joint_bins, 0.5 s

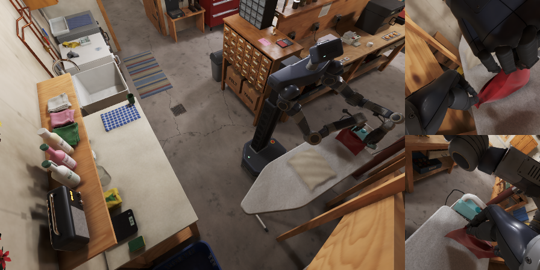R joints -14 60 -53 71 61 -74 -22, 412 216 213, 0 0 -100, 0 100 0, 0, tips 19 46 125, 23 56 127, 8 51 127, -12 47 122, -28 49 110. L joints 38 59 -50 62 80 -97 -77, 543 217 188, 1 -1 -100, 1 100 -1, 0, tips 15 -38 125, 17 -51 125, 7 -45 63, -10 -43 56, -22 -42 51. Torso joints 701. Base. Camera 575 -1147 1467, -48 28 -83, 54 84 -4

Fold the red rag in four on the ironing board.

129 128 128 129 128 128 128 0 128 128 128 128 128 128 128 128 128 128 128 128 128 128 128 128 128 128 128 128 128 128 0 128 128 128 128 128 128 128 128 128 128 128 128 128 128 128 128 128 128 128
